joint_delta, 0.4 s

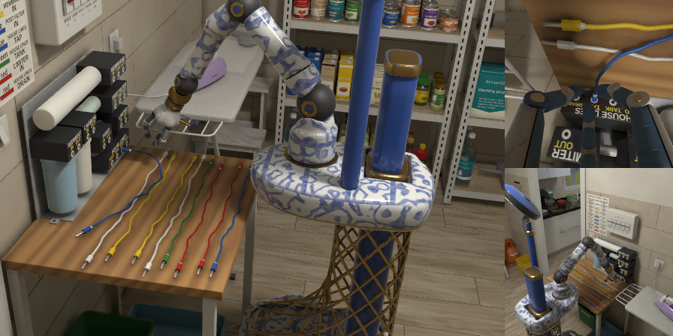R joints 17 39 2 112 32 0 -111, 590 -144 93, 47 -12 -88, 43 90 11, 24, tips 0 -20 147, 17 10 147, -18 10 146. Torso joints 583. Base. Camera -39 1747 1075, 14 -87 -48, -98 -18 4

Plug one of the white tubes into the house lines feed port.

R319522281458627636608501t500499500i500501500m500500500 B500500500
